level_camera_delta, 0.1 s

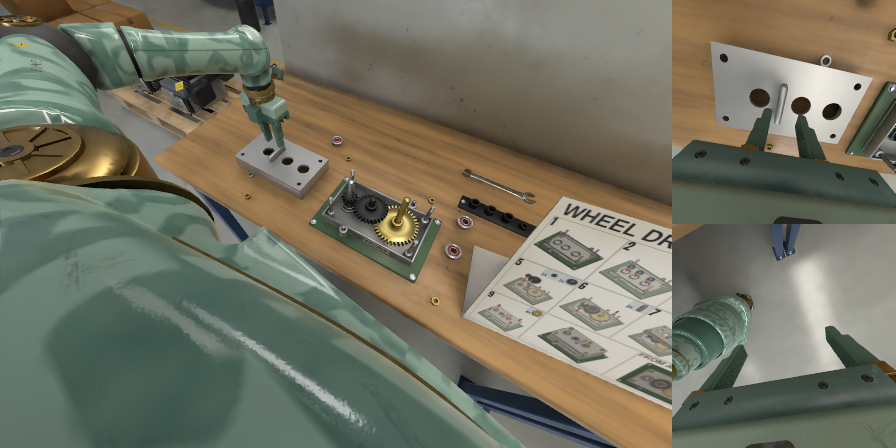R 445 409 -355, 1 100 -1, 77 -1 -64, 110. L -174 428 521, 0 100 -1, 83 -1 -56, 34. Base. Head 40 60. Camera 539, 0 87 50, 100 0 0

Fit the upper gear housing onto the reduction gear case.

R500500500 L497507505501498501500 B500500500
